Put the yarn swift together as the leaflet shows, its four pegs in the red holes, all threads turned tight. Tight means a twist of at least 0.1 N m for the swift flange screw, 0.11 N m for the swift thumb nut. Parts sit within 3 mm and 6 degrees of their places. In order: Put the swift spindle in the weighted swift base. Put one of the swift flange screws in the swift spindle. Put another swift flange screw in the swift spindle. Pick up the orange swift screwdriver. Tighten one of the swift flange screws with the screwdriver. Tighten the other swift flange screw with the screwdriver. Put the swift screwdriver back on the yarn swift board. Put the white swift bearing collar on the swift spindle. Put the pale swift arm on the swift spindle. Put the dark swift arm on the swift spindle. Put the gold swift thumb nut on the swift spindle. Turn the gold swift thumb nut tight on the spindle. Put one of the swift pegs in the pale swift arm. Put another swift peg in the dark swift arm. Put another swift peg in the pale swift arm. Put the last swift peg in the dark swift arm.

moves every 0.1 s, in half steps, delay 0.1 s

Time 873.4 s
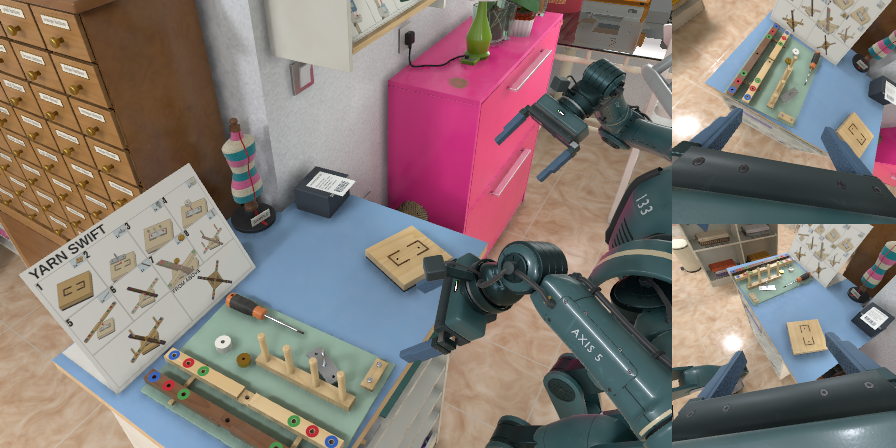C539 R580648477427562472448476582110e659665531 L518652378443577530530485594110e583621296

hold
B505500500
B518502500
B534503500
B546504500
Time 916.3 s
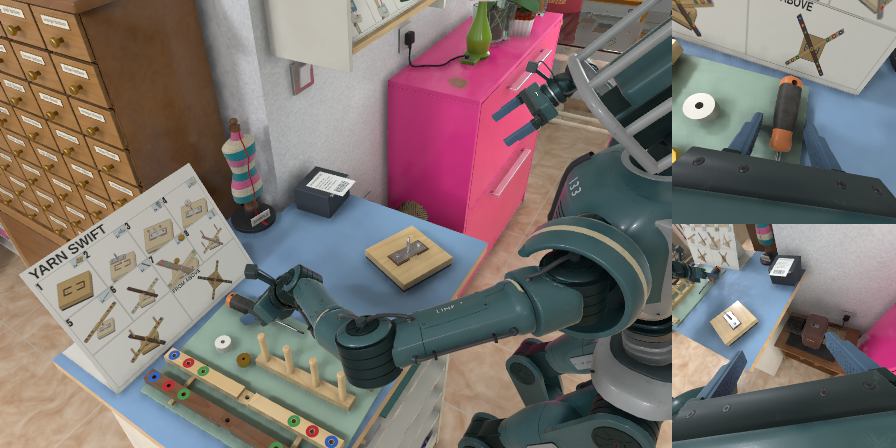C539 R588667540423564500500500600110e686681527 L438720447439571534549500587053e500652365

L500500500500500500460
L500500500500500500461
hold
hold
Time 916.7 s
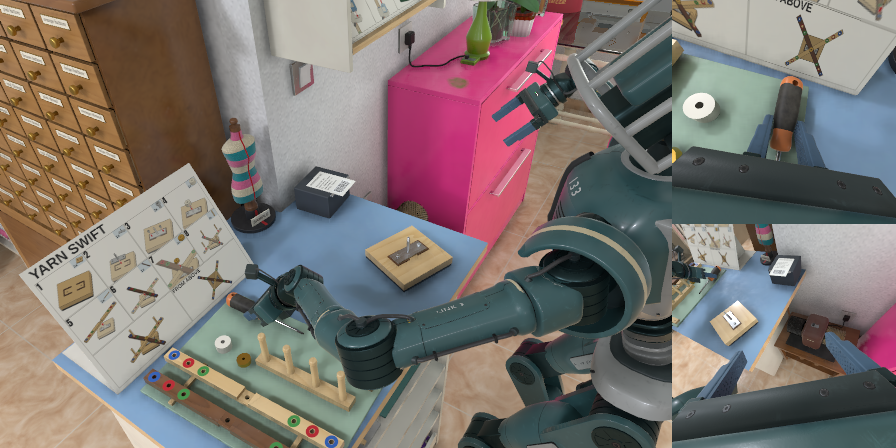C539 R588667540423564500500500600110e686681527 L438720447439571535549500587030e500652365

hold
L500486500
L500472500e499480496
L505464503503506500500
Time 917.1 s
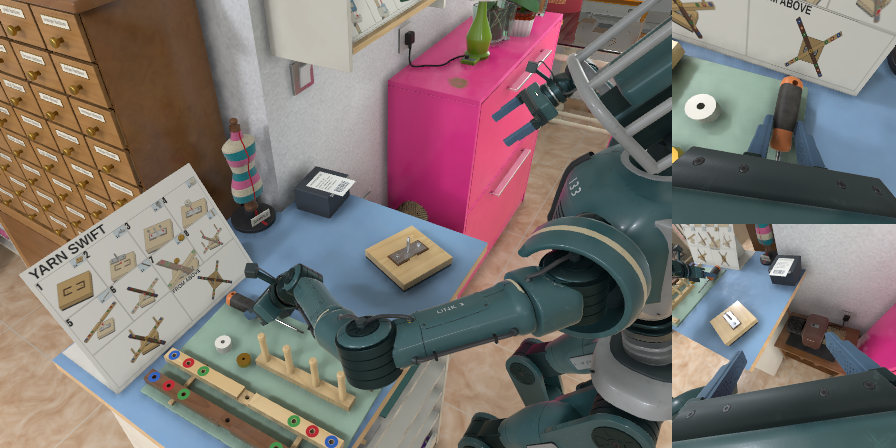C539 R588667540423564500500500600110e686681527 L438718447439571534549500587030e500650365

L515464505506512500500
L529458512511522501500
L540444519517530504500
L548442522520534504500
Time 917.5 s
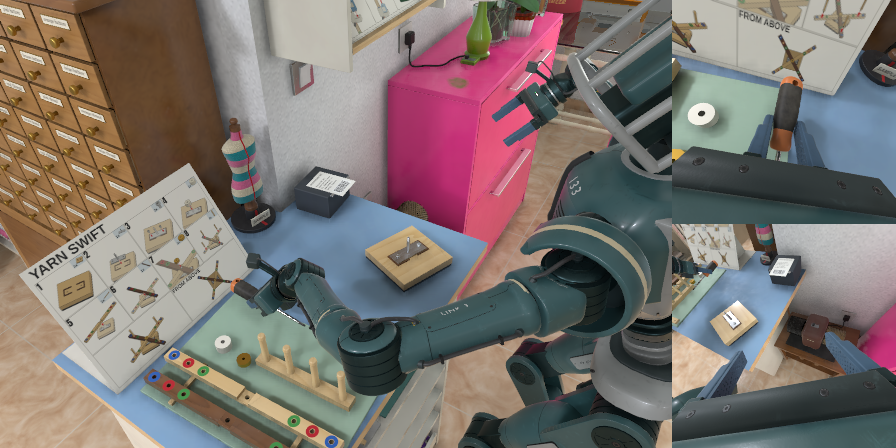C539 R588667540423564500500500600110e686681527 L443708449444567548561494579030e502647357

L552448521518536503500
L555454521518536503500
L555460521518534503500
L557464520520534502500
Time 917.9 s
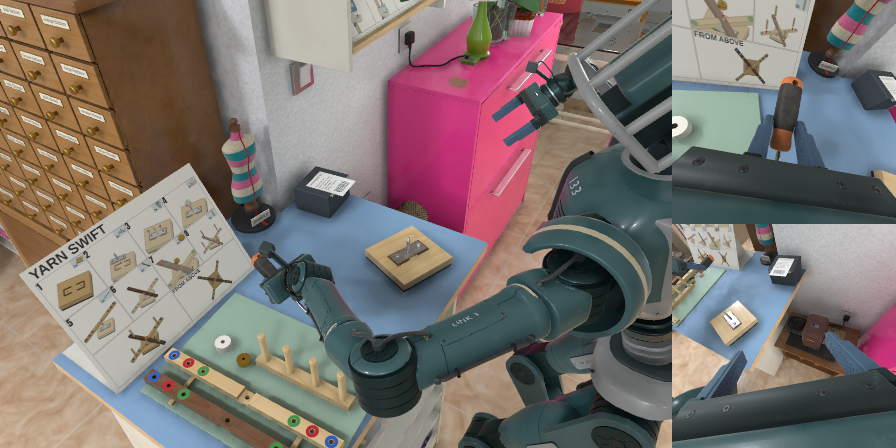C539 R588667540423564500500500600110e686681527 L455698453458558570579486559030e506644349

L557468520517534501500
L550470518515532503500
L546474516515528503500
L547478515515528503500
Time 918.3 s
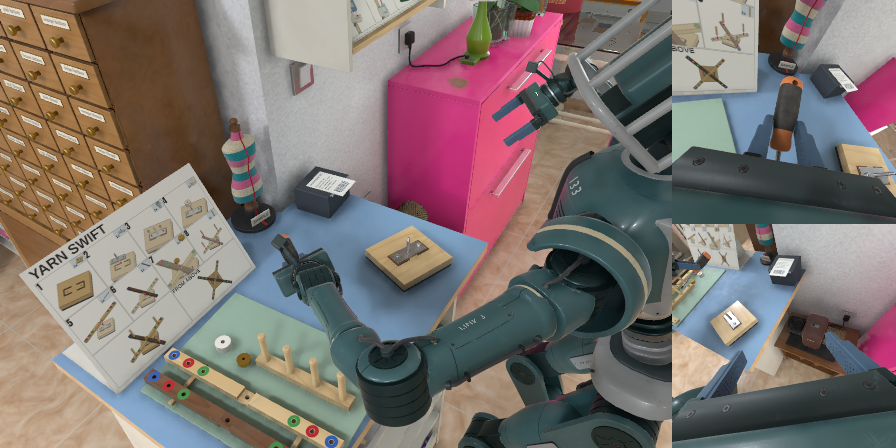C539 R588667540423564500500500600110e686681527 L465692457474550583590481540030e507642346

L554476517515532503500
R495498497500498500460 L560474517518534503500
R480494488502494499460 L562472518518536503500
R459488480500488497460 L558474516518534503500
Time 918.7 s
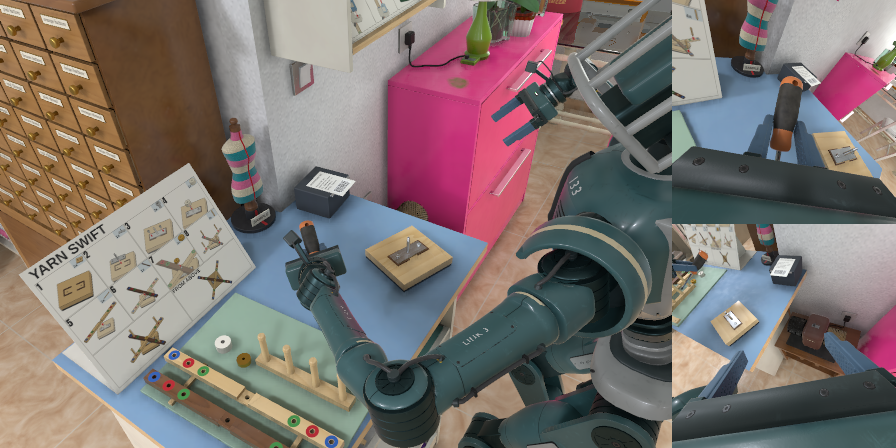C539 R587667539423564499498500600103e686680527 L477687460494539592597479516030e510648343

R443484470502484496461 L553476515518532503500
R433482465502482496500e439464549 L550480512518530503500
R425478462502478496500e401492545 L553482513515530503500
R417474455502474496500e378504539 L556482513515530503500
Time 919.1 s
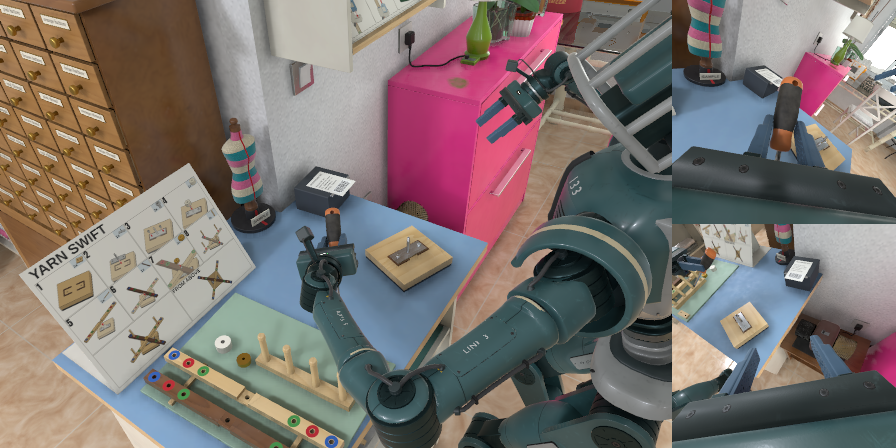C539 R575664533426567491486499599067e679671537 L488682462515526595598480490030e510653343

R413474448502474496500e369500528 L559482513518532503500
R415474438503472495500e364496516 L564482514518534503500
R421476426503468495500 L567484514518534503500
R431478417503468495500 L570486514518534503500
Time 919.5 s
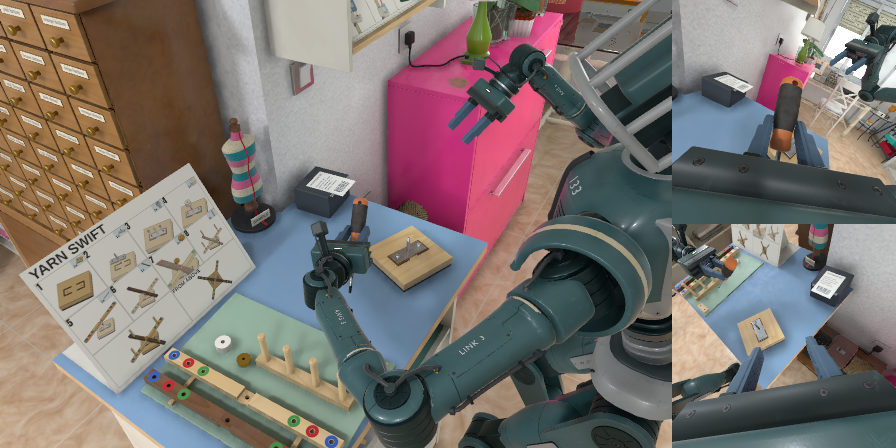C539 R554658519434571475463498593060e644671544 L503678465540513591591486462030e509659347

R442482408503468495500 L571486513518536503500
R454486400503468495500 L573488514518536503500
R461490393502466493500 L573492514518534503500
R467490391502468493500 L567498511515528503500
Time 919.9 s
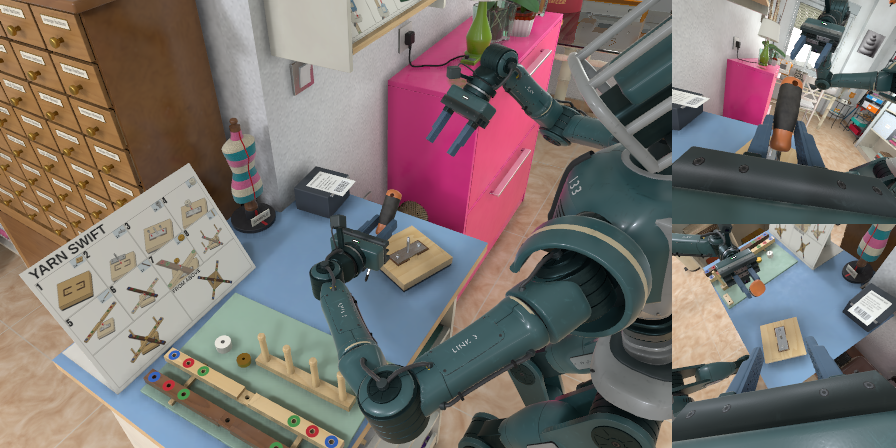C539 R544655501443574463444499583060e627668542 L517676467559504580580493441030e508663352

R469500400502472496500 L552502508511522501500
R470514415500480497500 L536504506508516501500
R472524442500488497500 L520502504506508500500
R481524469
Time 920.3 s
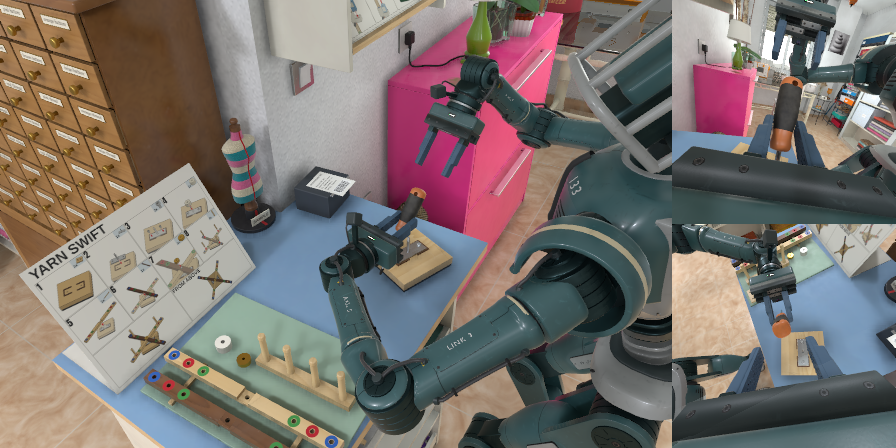C539 R537656481454576455430500571060e611665536 L527676469571498571571499429030e507668358

R490518485 L503500500500502500500
R496510495
hold
hold
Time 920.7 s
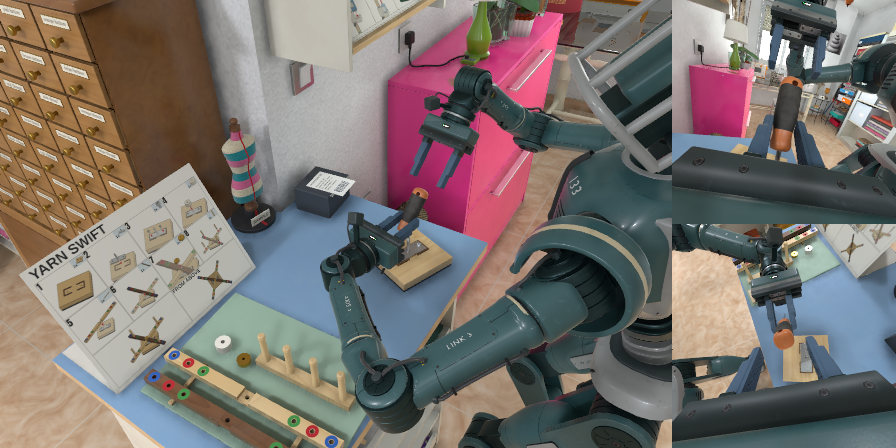C539 R535659478455577454429500571060e608666534 L527676469571498570570500429030e507669358

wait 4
R496508495501500502500
R492518488503502503500
R490522485
R488522486e495520488
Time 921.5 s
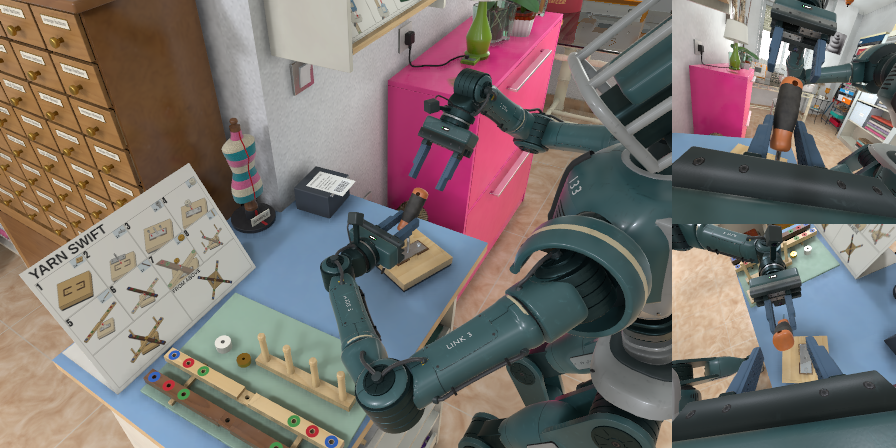C539 R534662477453577456430499571060e608668533 L527676469571498570570500429030e507669358

R484526485
R482530482
R480534480
R482532482
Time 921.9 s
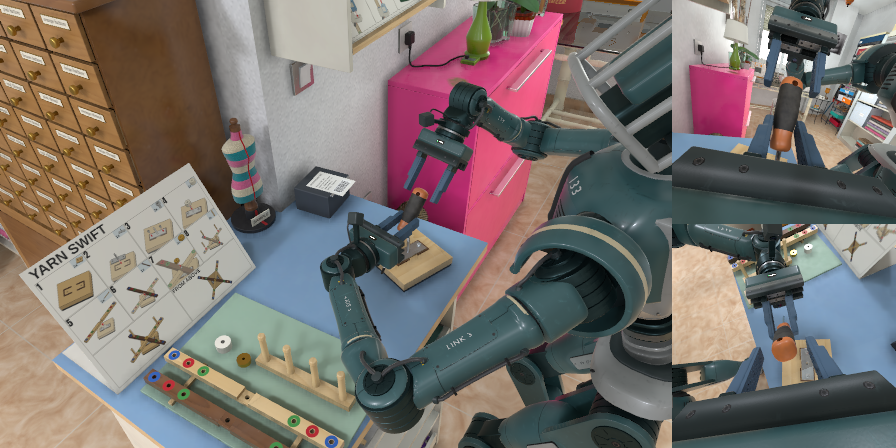C539 R531667474453577456430499571060e606671530 L527676469571498570570500429030e507669358

R485524486
R489516491
R493508495
R499502498
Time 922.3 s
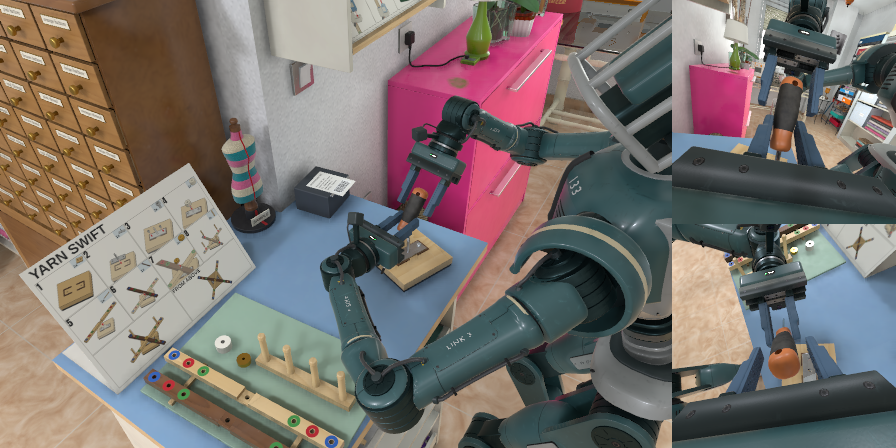C539 R527672471453577456430499571060e605673528 L527676469571498570570500429030e507669358

hold
R500500500500500500460
R500500500500500500460
R500500500500500500460
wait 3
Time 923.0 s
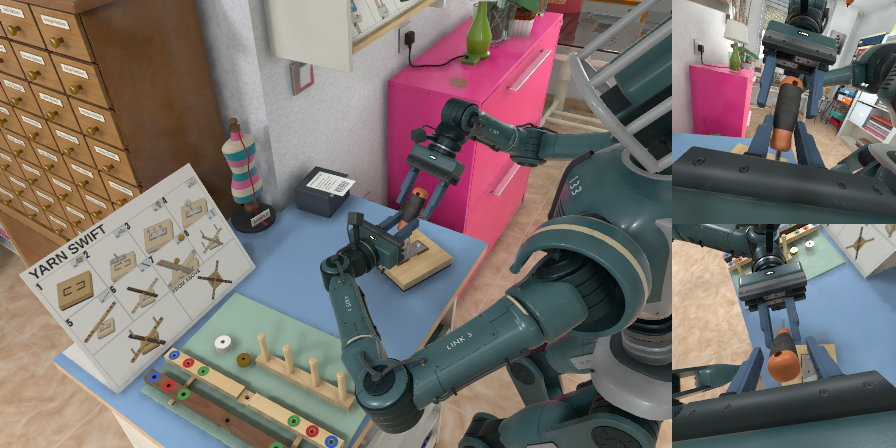C539 R527673471453576456430499571060e605673528 L527676469571498570570500429030e507669358

R500500500500500500460
R500500500500500500460
R500500500500500500460
hold
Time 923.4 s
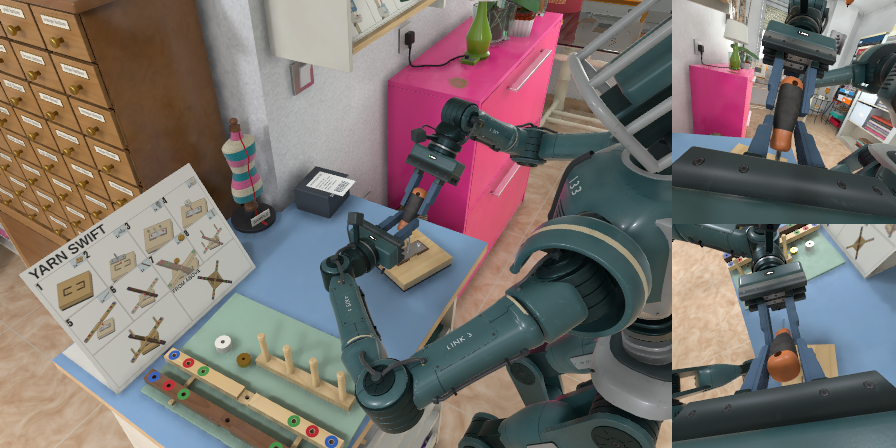C539 R527673471453576456430499571034e605673528 L527676469571498570570500429030e507669358

hold
hold
L500500500500500500520
hold
hold
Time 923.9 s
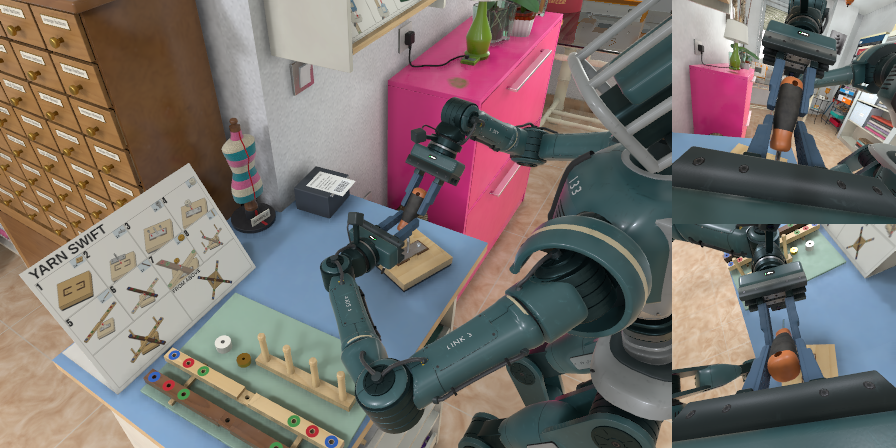C539 R527673471453577456430499571033e605673528 L527676469571498570570500429040e507669358

hold
hold
hold
L487498485
L461494457
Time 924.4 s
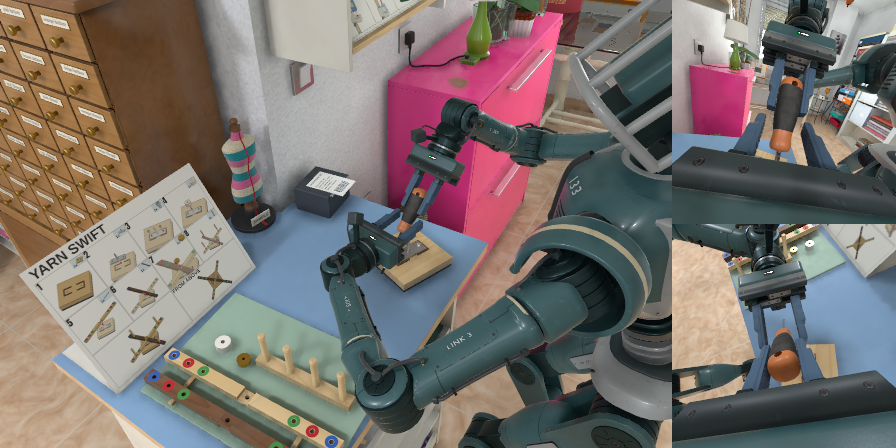C539 R527673471453577456430499571033e605673528 L527676469571498570570500429050e507668358

L447492448
L456492461
R500498503502498499500 L461492478
R498496504506496495500 L449488486
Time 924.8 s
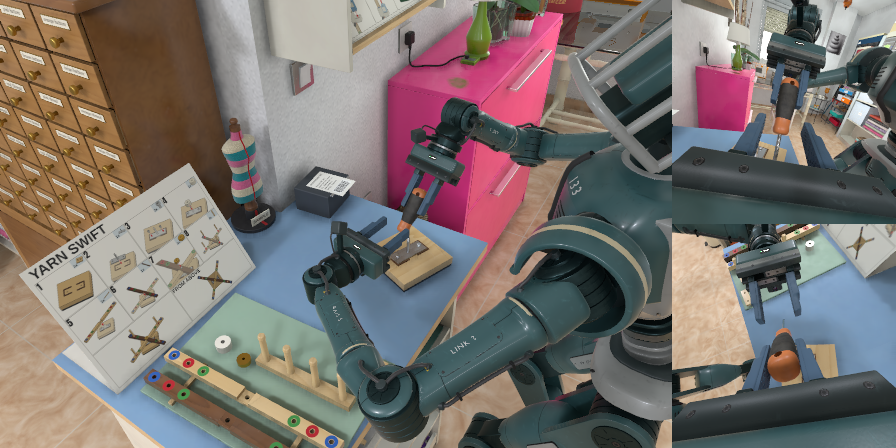C539 R527673471453577456430498571033e605673528 L518675461571498570570500429050e508666353

R495494507512494490500 L449498502
R492494509520492483500 L470518526
R489494515526490481500 L489530536
R487496516527488479500 L498526528
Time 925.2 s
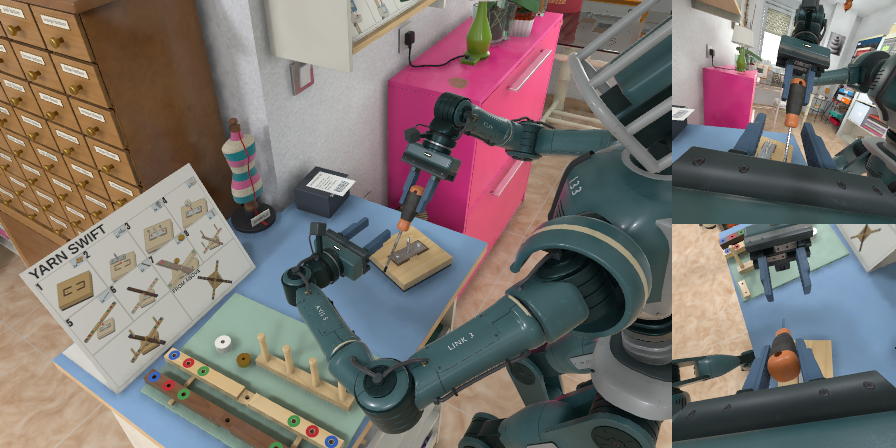C539 R526672472462584461427498568033e600667527 L509675461571498570570500429050e507667358

R490498516529488478500 L500516513
R490500516529488478500e467428486 L501508504
R489502518529488478500e471414488
R489504518527488479500e473422481
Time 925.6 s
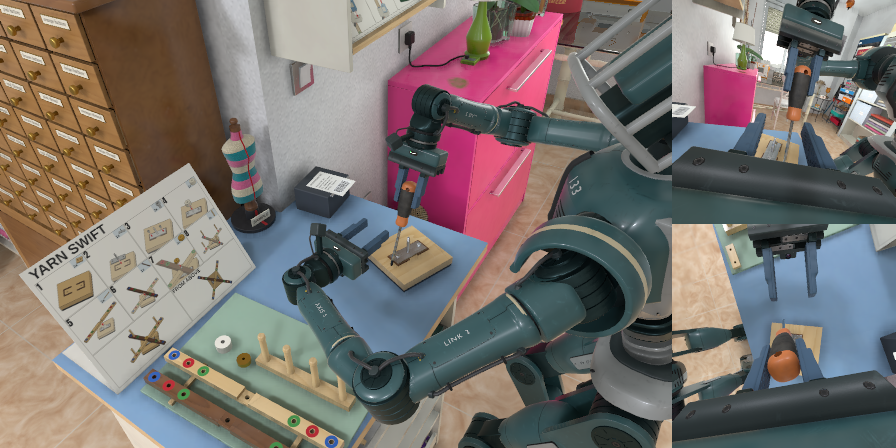C539 R523671476482596479420498559033e590649523 L509679465571498570570500429050e506670362

R490504516526488481500e472436474
R489504515523490483500e478446471
R492504512518494487500e485456476
R494504508512496492500e490468482 Le499494498
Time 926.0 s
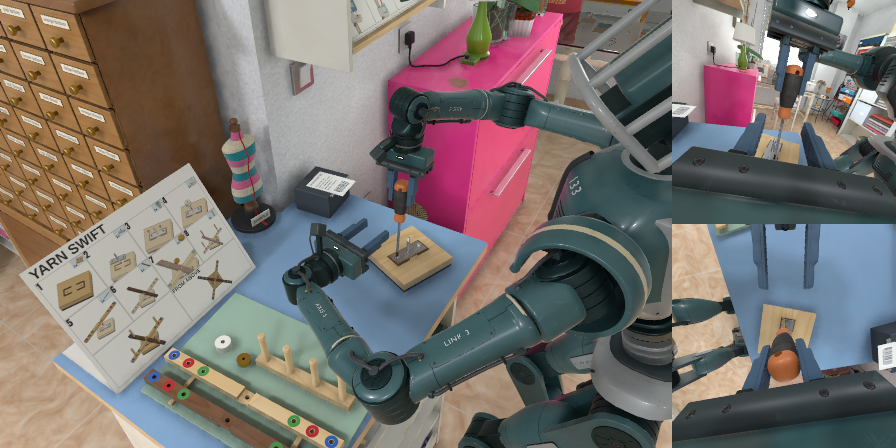C539 R521673479497600495415500552033e585637518 L509679465571498570570500429050e506670362

R497502505506496495500e494484490
R498500501
hold
hold
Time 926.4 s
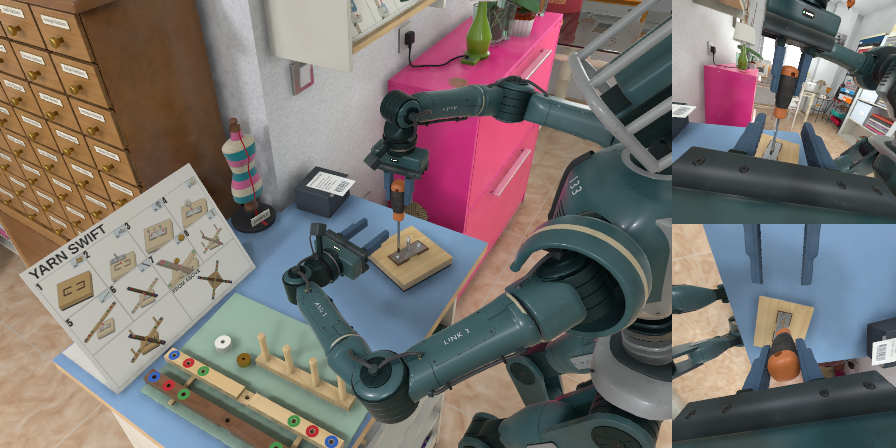C539 R521673480500600499414501551033e585635516 L509679465571498570570500429050e506669362

hold
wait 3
R501502502503502500500
R501504502504502499500e503486500
R501508502e504482502
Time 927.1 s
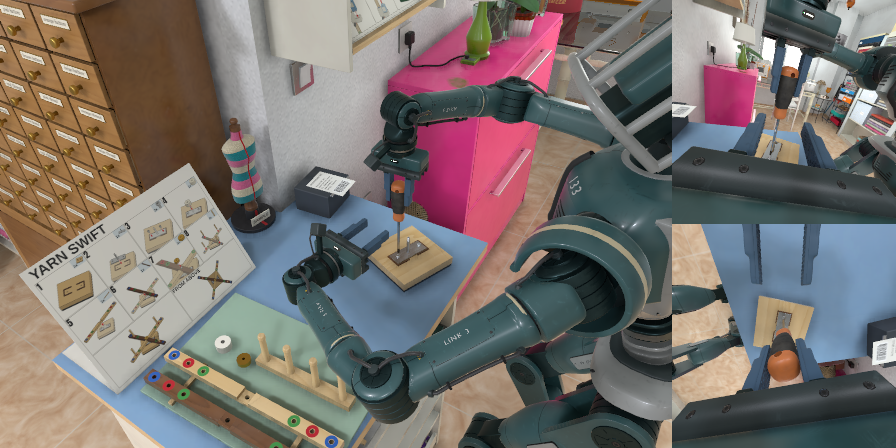C539 R521674480501600501414500551033e585634516 L509679465571498570570500429050e506669362

R500510500e500492500
R500512500e503500503
R500512500500508500500
R500510500500542500500
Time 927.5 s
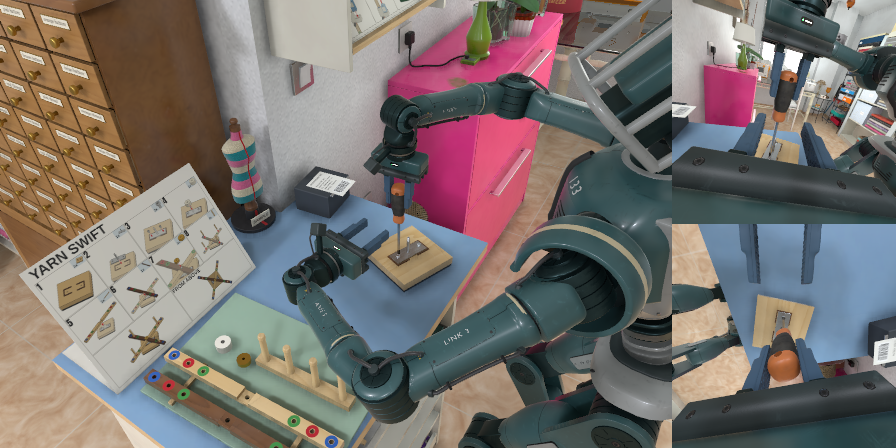C539 R521675480500600501415500553033e585633517 L509679465571498570570500429050e506669362

R500510500500578500500
R500510500500598500500
R498510501500602500500
R498510501500604500500
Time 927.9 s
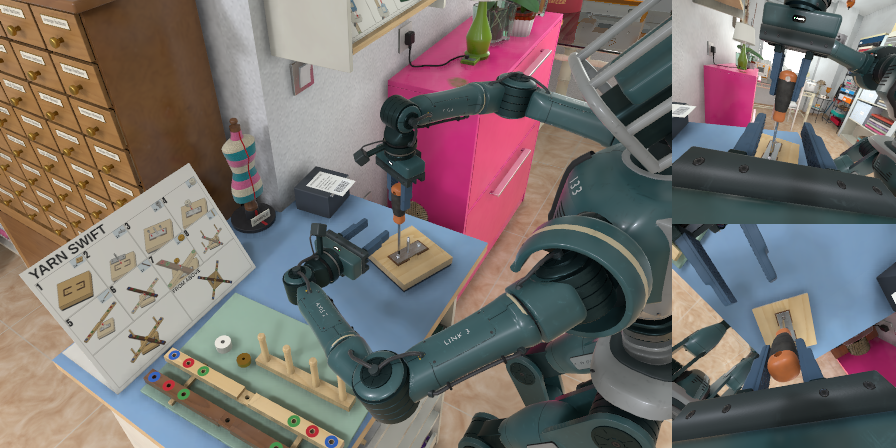C539 R521675480501600501456500590033e585632517 L509679465571498570570500429050e506669362

R498510501500604500500
R500510500501604502500
R500510500501602502500
R498510501500602500500
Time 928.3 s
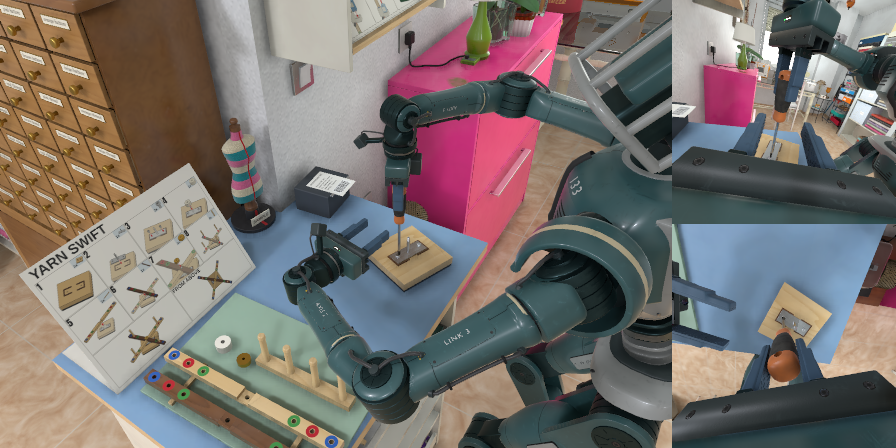C539 R521675480501600499538500593033e585632517 L509679465571498570570500429050e506669362

R500510503500604500500
R500510503502604499500
R498510501503604500500
R498510501503602500500
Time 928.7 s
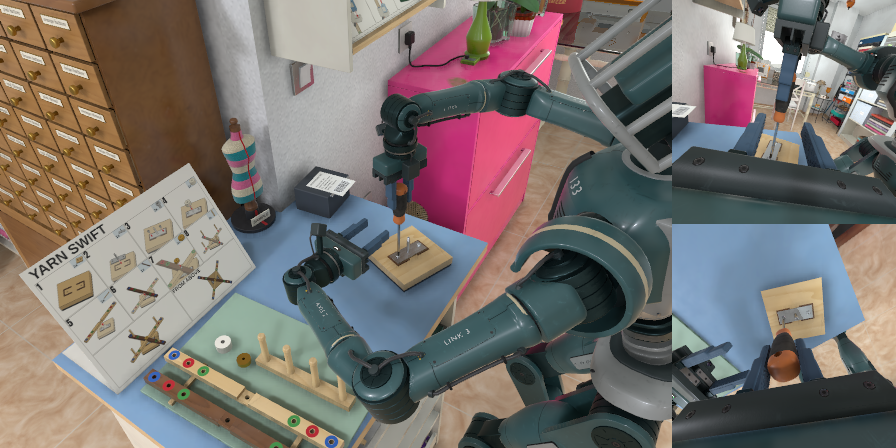C539 R521675480501600498587501550033e586632517 L509679465571498570570500429050e506669362

R500512503503602500500
R500512503502604499500
R500512503502604499500
R500512503502602499500
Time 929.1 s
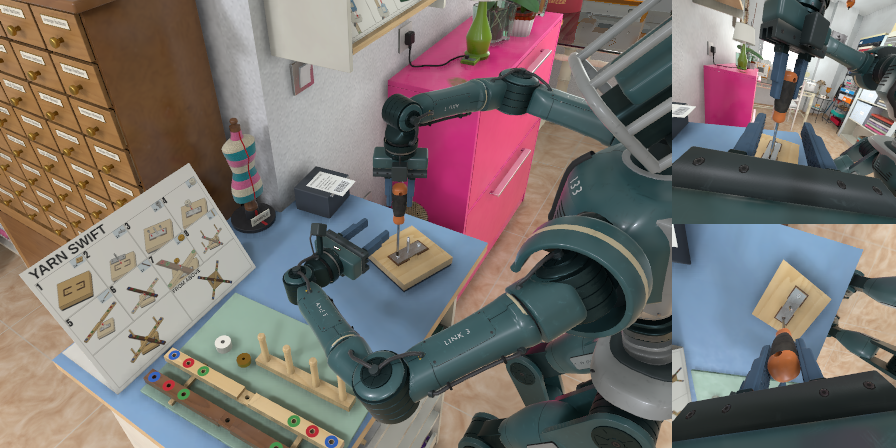C539 R521675480499600498597500477033e586631518 L509679465571498570570500429050e506669362

R500510503502596499500
R500502503502562499500
R501494502502518499500
R501492502502460499500
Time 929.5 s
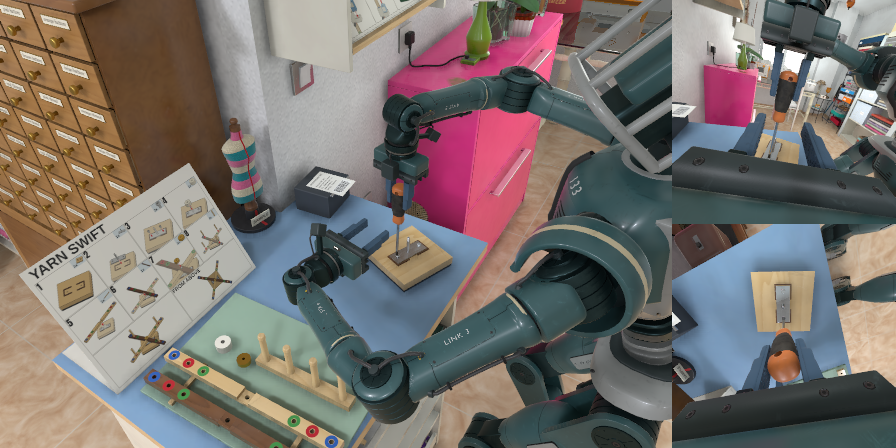C539 R521675480499600499572500431033e587630518 L509679465571498570570500429050e506669362

R500492500500414500500
R500498500500394500500
R500500500500390500500
R500500500500390500500
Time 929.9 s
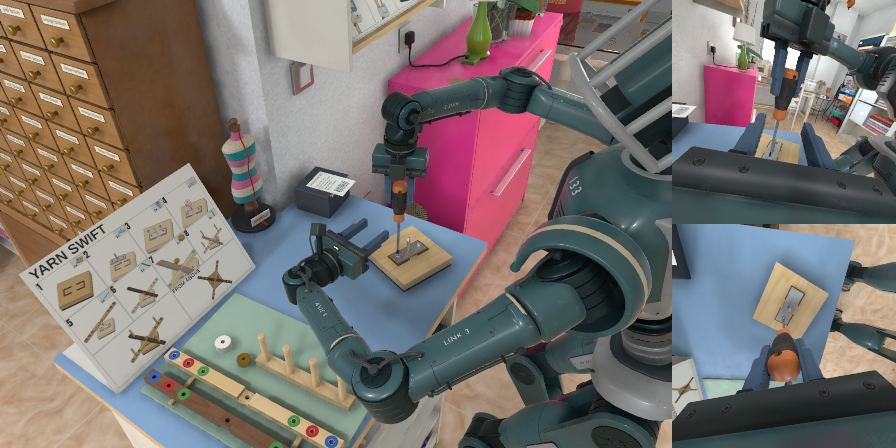C539 R521674480500600498600500494033e586630518 L509679465571498570570500429050e506669362

R500500500500388500500
R500500500500390500500
R500500500500388500500
R500500500500388500500
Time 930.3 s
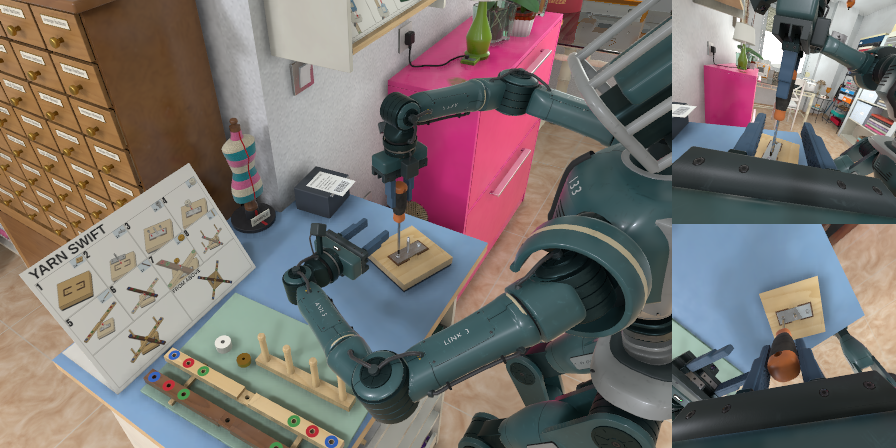C539 R521674480501600499572500569033e586631517 L509679465571498570570500429050e506669362

R499500498500390500500
R499500498500390500500
R500500500500388500500
R498500501500390500500
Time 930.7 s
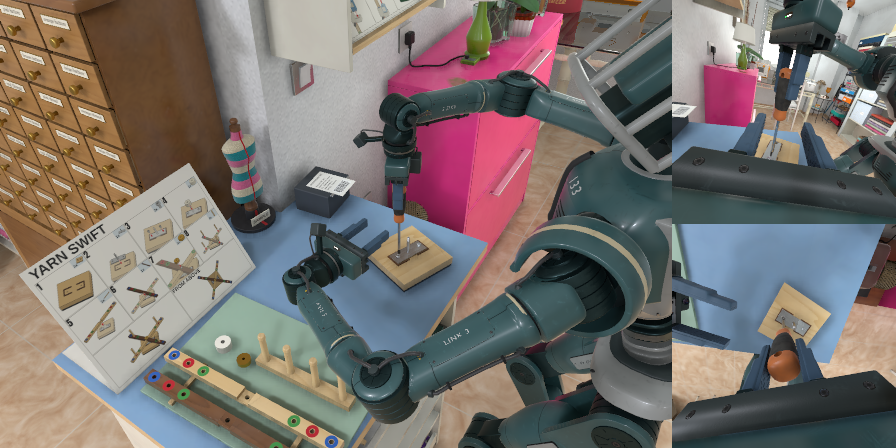C539 R521674480502600500500500600033e585631516 L509679465571498570570500429050e506669362

R498498501500388500500
R500498500500388500500
R502500499500388500500
R500500500499390498500
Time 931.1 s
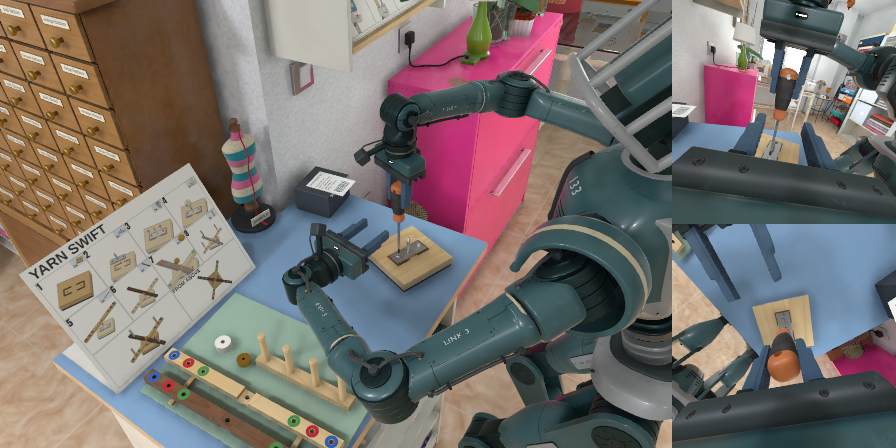C539 R521674480501600501426499568033e585632516 L509679465571498570570500429050e506669362

R500500500499390498500
R500500500500390500500
R500500500500390500500
R500498500500390500500
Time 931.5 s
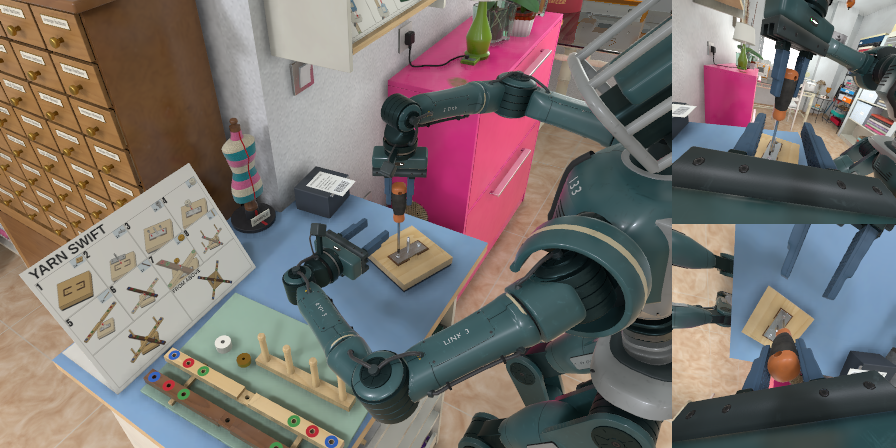C539 R521674480500600502400500503033e585632517 L509679465571498570570500429050e506669362

R500500500500388500500
R500500500500388500500
R500500500502396499500
R502500499502434499500
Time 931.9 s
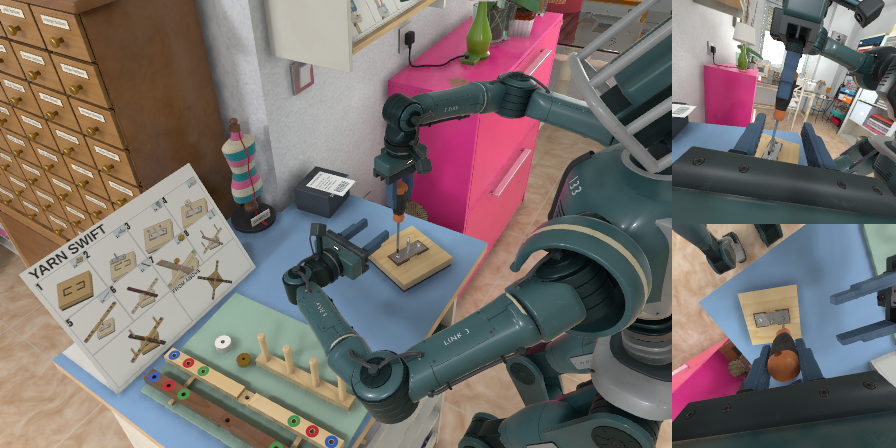C539 R521674480499600501435500424033e586632517 L509679465571498570570500429050e506669362

hold
R500500500499496498500
hold
hold
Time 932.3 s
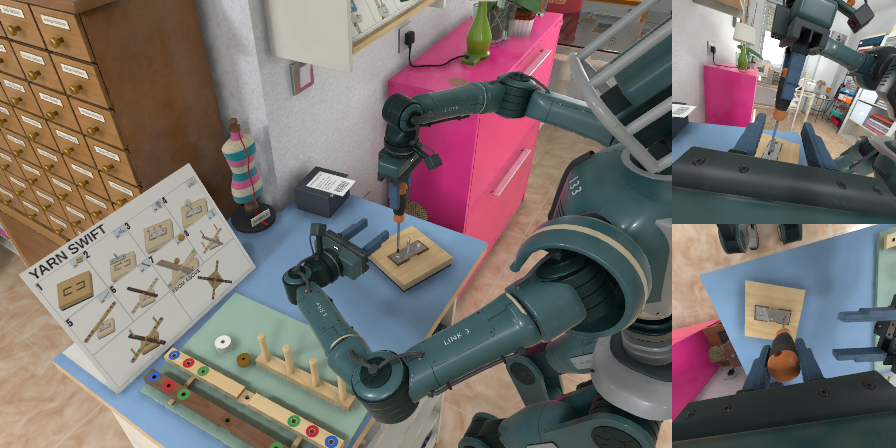C539 R521674480499600501444500417033e585633517 L509679465571498570570500429050e506669362

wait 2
R499500496
R499502493
R500508494
R500514500500506500500
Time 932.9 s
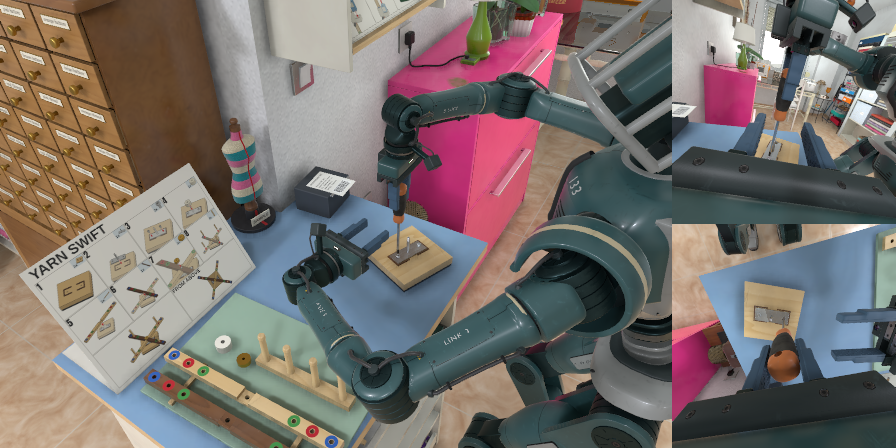C539 R521675479499600501444500417033e585633517 L509679465571498570570500429050e506669362

R498510501500544500500
R497506500500586500500
R497506500500608500500
R498504501500612500500e499508498
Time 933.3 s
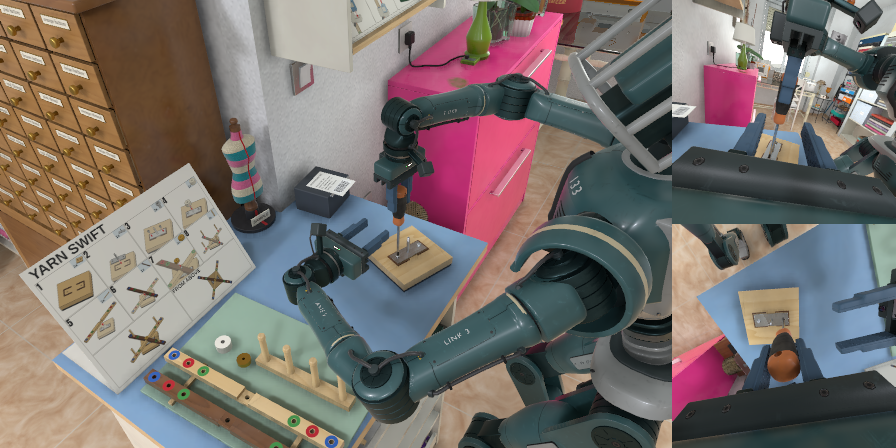C539 R521676479500600501421500438033e585633516 L509679465571498570570500429050e506669362

R498504501500612500500
R498504501500610500500
R498504501500610500500
R500504503498612501500
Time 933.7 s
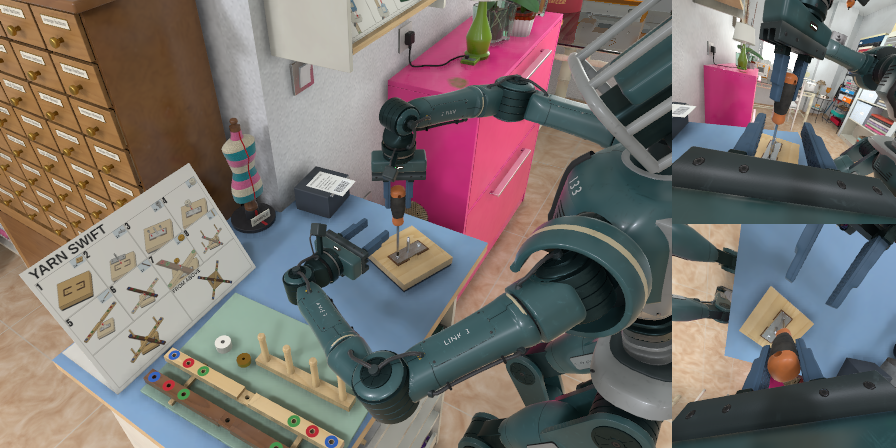C539 R520676479501600501401500515033e584634516 L509679465571498570570500429050e506669362

R500504503498612501500
R500504503497612500500
R498504501499612498500
R500504500499610498500
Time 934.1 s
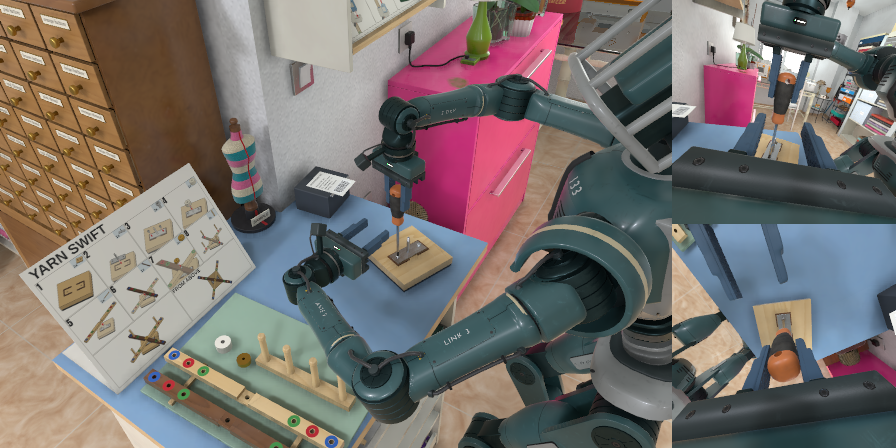C539 R520676480501600500452501588033e585633516 L509679465571498570570500429050e506669362

R501504502498612501500
R501504502498612501500
R500504500498612501500
R502504499498610501500
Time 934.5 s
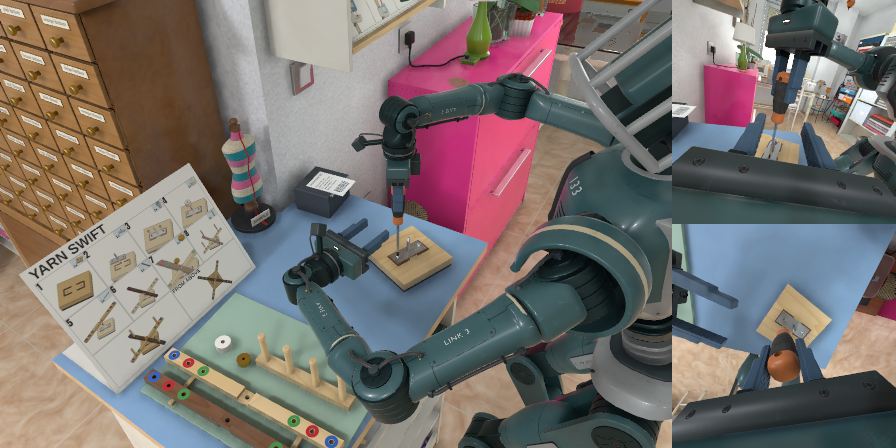C539 R520676481501600499521501598033e585633517 L509679465571498570570500429050e506669362

R502504499498612501500
R502504499498612501500
R502504499498612501500
R500504497498610501500
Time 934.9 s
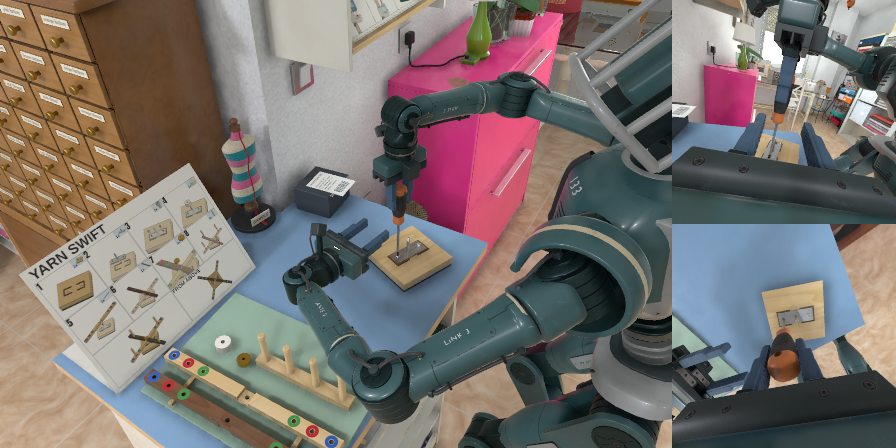C539 R521676481500600499586501552033e586632518 L509679465571498570570500429050e506669362

R499504498497610500500e504506505
R499504498498610501500
R500504497498612501500
R499502498498604501500
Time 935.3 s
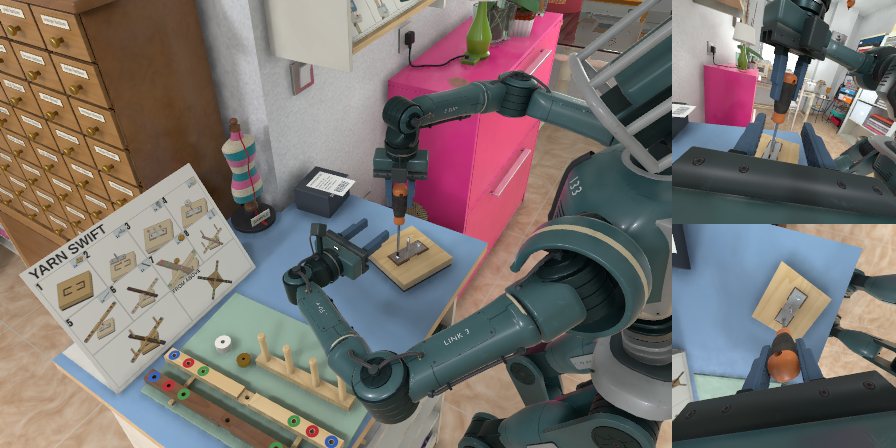C539 R521676480499600499596501473033e586632518 L509679465571498570570500429050e506669362

R499494498498566501500
R499486498498518501500
R498486501500460503500
R500494503500414500500
